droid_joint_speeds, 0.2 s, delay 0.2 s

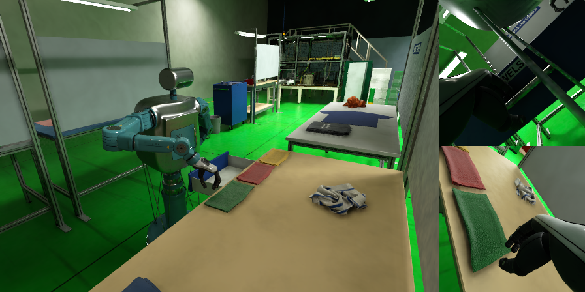R joints 102 62 -100 102 85 -45 7, 556 -264 912, 0 0 -100, 82 58 0, 23, tips 15 27 124, 21 66 125, 4 66 125. L joints -17 42 -82 90 -107 -100 133, 131 230 681, 76 2 -65, -65 -2 -76, 36, tips 15 -21 124, 21 -72 125, 4 -72 126. Torso joints 249. Base. Camera 1155 -978 1435, -57 75 -34, 81 59 -3

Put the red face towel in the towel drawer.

[0.00, 0.00, 0.00, 0.00, 0.00, 0.00, 0.00, 0.76, 0.000, 0.000, 0.000, 0.000, 0.000, 0.000, 0.000, 0.000, 0.000, -0.23, 0.14, -0.09, 0.17, -0.23, -0.23, -0.11, 0.51, -0.001, 0.035, 0.000, 0.000, -0.035, 0.000, 0.000, -0.034, 0.000, 0.000, 0.000, 0.000, 0.00]
